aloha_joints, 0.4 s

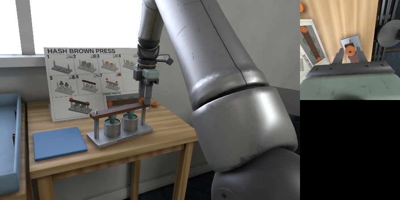R joints 3 44 -19 78 15 60 67, 634 -152 124, 0 0 -100, -100 1 0, 41. Torso joints 473. Base. Camera -62 213 421, 82 -46 -36, -46 -88 8
[0.051, 0.763, -0.324, 1.367, 0.257, 1.052, 1.164, 0.37, 0.473, 0.000, 0.000, 0.000]

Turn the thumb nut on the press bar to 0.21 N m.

[0.176, 0.744, -0.121, 1.367, 0.095, 1.036, 0.374, 0.37, 0.473, 0.000, 0.000, 0.000]
